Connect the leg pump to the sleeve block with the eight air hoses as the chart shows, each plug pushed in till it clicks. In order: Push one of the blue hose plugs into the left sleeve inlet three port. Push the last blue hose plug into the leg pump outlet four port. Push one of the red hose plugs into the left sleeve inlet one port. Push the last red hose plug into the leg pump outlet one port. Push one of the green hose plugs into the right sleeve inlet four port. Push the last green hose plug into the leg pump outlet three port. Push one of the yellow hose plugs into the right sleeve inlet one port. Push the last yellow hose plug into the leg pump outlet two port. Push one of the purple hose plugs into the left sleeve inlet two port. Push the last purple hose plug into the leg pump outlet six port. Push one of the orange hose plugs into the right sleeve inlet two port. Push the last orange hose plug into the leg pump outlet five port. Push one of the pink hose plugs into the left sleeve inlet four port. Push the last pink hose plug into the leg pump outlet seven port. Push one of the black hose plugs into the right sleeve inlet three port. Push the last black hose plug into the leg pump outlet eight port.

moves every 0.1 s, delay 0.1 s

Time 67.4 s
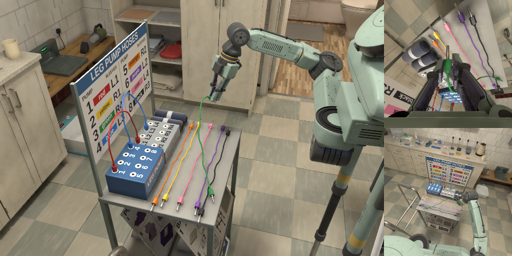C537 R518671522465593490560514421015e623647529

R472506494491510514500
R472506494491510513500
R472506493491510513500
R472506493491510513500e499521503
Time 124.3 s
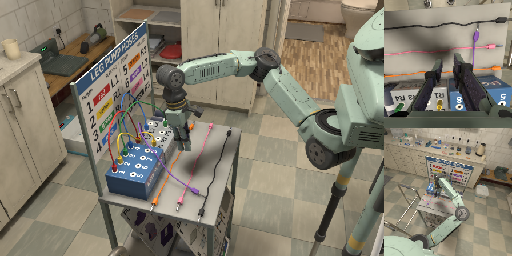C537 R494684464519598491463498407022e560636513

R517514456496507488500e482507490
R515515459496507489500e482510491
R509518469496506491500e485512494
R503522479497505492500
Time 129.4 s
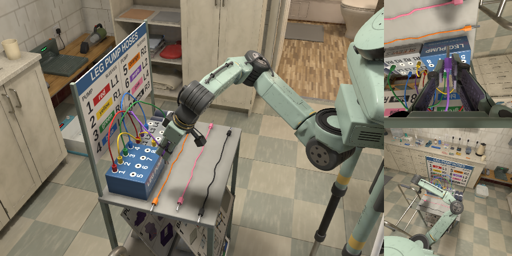C537 R476671442458588522453500412014e549634504

R479501503508499515500e497504500
R478506505508499515500e493515503
R477512507507498513500e494516504
R478515508505498511500e497511503
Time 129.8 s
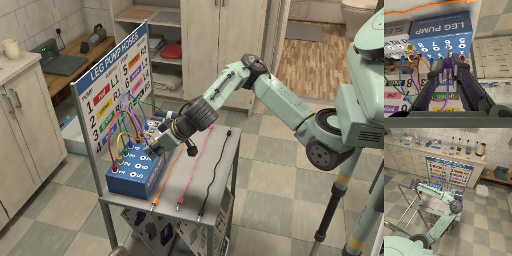C537 R466672444440573531455500411014e547636504

R480515509504499508500e498508502
R482513509503500506500e498507502
R486509507e498506501
R491505505e499504501
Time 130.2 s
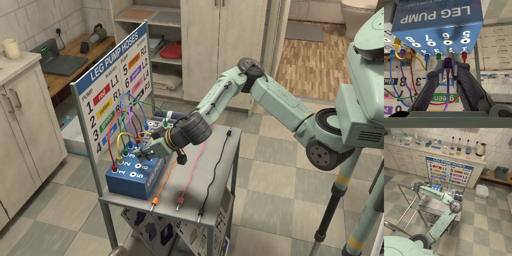C537 R458678448432564534455501410014e546641505

hold
hold
hold
R500502500501500501500
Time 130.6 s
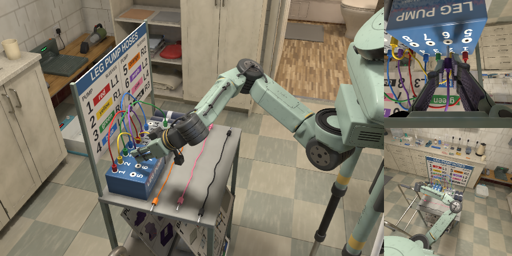C537 R456679449432564534456500410014e546642505

R500505500
R500508500
R500510500499500499500
R500508500497500495500
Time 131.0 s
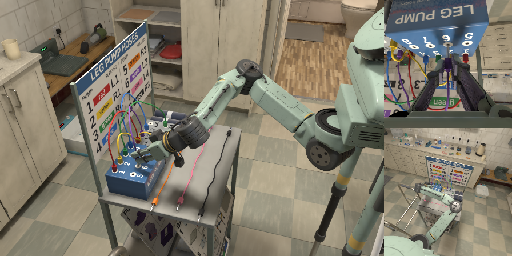C537 R456682449431564535456501410014e545642505

R500505500495500490500
R499502500493500486500e497501498
R499501500492500484500
R500501500492500483500
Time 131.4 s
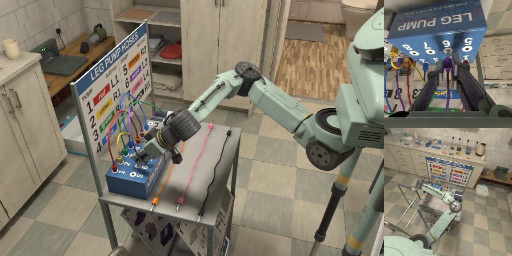C537 R456683449440574530455501410014e544644505

R500502500492500483500
R499503500492500483500
R499503500492500484500
R500506500493500487500e493504493
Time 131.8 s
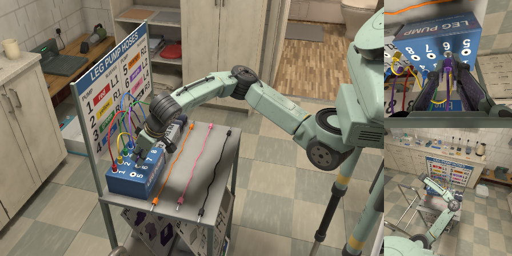C537 R455683449463591519455501410014e540646502

R500511500495500491500
R500513500
R500517500
R500519500
